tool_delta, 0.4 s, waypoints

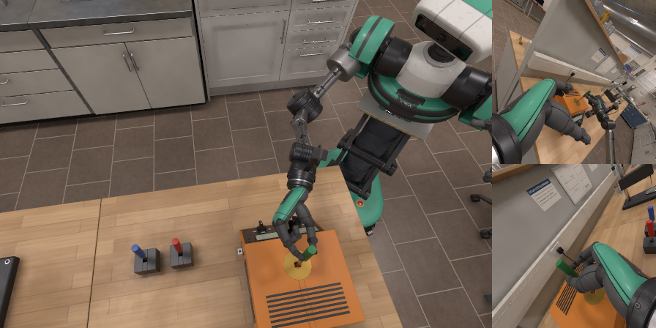R 138 581 128, 40 26 -88, -91 0 -42, 5, tips 15 33 125, 16 62 126, 6 44 67, -10 41 60, -21 40 54. L 493 440 306, -97 23 10, 10 -2 99, 96, tips 15 12 123, 21 -106 124, 4 -106 125, -13 -107 122, -28 -104 102. Camera 1717, 2 86 51, 100 -2 0

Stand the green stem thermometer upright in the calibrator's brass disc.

R465500509500500500495t501505499i501495499m500500500r500500500l500500500 L500500500
